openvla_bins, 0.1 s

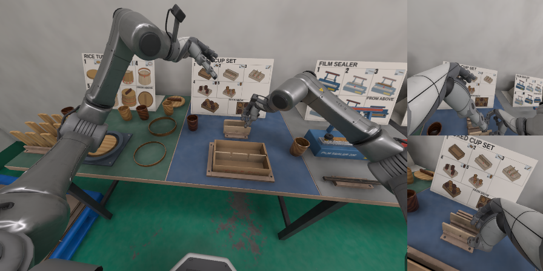R 189 -63 656, -30 67 68, 10 -68 72, 30, tips 15 28 134, 26 74 136, 7 74 135, -11 43 71. L 34 -237 484, 80 37 47, 1 77 -64, 104, tips 9 10 133, 25 -112 135, 7 -113 135, -11 -113 131. Base. Head 6 43. Camera 495, 0 -72 -69

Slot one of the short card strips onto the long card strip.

128 128 128 128 128 128 74 128 128 128 128 128 128 128 128 128 128 128 128 128 128 128 128 128 128 255 128 128 128 128 128 128 128 128 128 128 128 128 128 128 128 128 128
